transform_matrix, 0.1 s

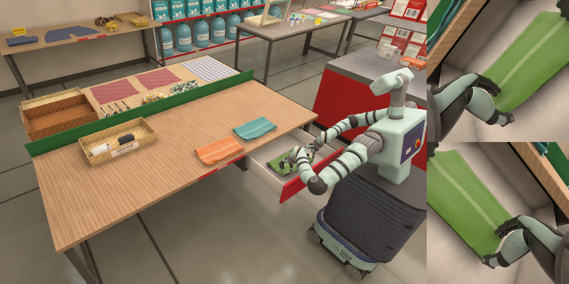R 427 119 636, -21 0 -98, 98 -1 -21, 48, tips 13 9 104, 18 70 105, 3 70 105. L 429 339 638, -20 0 -98, -98 1 20, 49, tips 13 -8 105, 18 -69 105, 3 -70 105. Base. Camera -214 1388 1814, 62 -45 -64, -59 -81 0
right matrix: 0.007 0.978 -0.207 0.427 1.000 -0.007 0.001 0.119 -0.001 -0.207 -0.978 0.636; gripper: 0.048; thumb: 0.013 0.009 0.104; index: 0.018 0.070 0.105; middle: 0.003 0.070 0.105
left matrix: -0.008 -0.979 -0.202 0.429 -1.000 0.008 0.001 0.339 0.000 0.202 -0.979 0.638; gripper: 0.049; thumb: 0.013 -0.008 0.105; index: 0.018 -0.069 0.105; middle: 0.003 -0.070 0.105
base: 0.000 0.000 0.000

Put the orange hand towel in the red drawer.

right matrix: 0.007 0.974 -0.227 0.425 1.000 -0.007 0.001 0.119 -0.001 -0.227 -0.974 0.637; middle: 0.004 0.070 0.105
left matrix: -0.009 -0.975 -0.223 0.426 -1.000 0.009 0.001 0.339 0.001 0.223 -0.975 0.638; thumb: 0.013 -0.009 0.105
